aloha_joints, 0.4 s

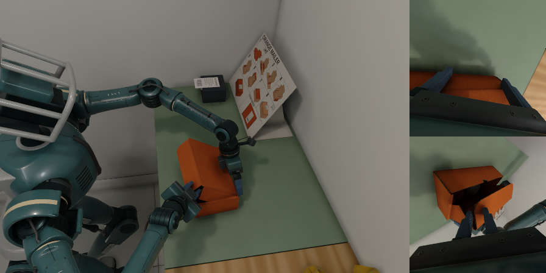R joints 108 67 -112 129 -98 19 42, 446 -105 139, 48 74 -47, -58 67 47, 24. L joints 98 2 -106 50 112 -66 46, 606 -40 54, 13 -27 -95, 0 -96 28, 110. Torso joints 254. Base. Camera 360 -712 991, 14 69 -71, 98 -19 1
[1.702, 0.029, -1.856, 0.874, 1.956, -1.152, 0.802, 1.00, 1.878, 1.170, -1.961, 2.253, -1.708, 0.340, 0.741, 0.22, 0.254, 0.000, 0.000, 0.000]

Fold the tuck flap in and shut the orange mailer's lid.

[1.701, 0.028, -1.856, 0.877, 1.957, -1.154, 0.803, 1.00, 1.787, 1.122, -1.829, 2.406, -2.403, 0.696, 1.381, 0.33, 0.254, 0.000, 0.000, 0.000]
